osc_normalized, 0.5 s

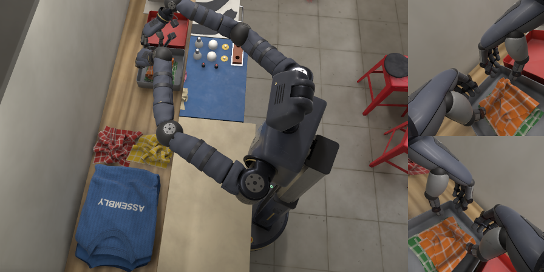R 702 -211 532, -11 17 -98, 74 67 3, 30, tips 15 25 125, 21 69 125, 4 69 125, -13 69 122, -27 71 109. L 675 -133 531, 3 -21 -98, -100 3 -3, 30, tips 15 -24 124, 21 -69 125, 4 -69 125, -13 -70 122, -27 -71 109. Base. Camera 96 566 1784, 16 -36 -92, -90 -44 1

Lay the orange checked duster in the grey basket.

[-0.019, -0.006, 0.057, 0.015, -0.019, -0.001, 0.38, 0.000, 0.000, 0.000, 0.000, 0.000, 0.000, 0.000, 0.000, 0.000, 0.000, 0.000, 0.000, 0.000, 0.000, 0.000, -0.014, -0.004, 0.060, -0.003, -0.014, 0.001, 0.38, 0.000, 0.000, 0.000, 0.000, 0.000, 0.000, 0.000, 0.000, 0.000, 0.000, 0.000, 0.000, 0.000, 0.000, 0.000, 0.000, 0.000, 0.000]
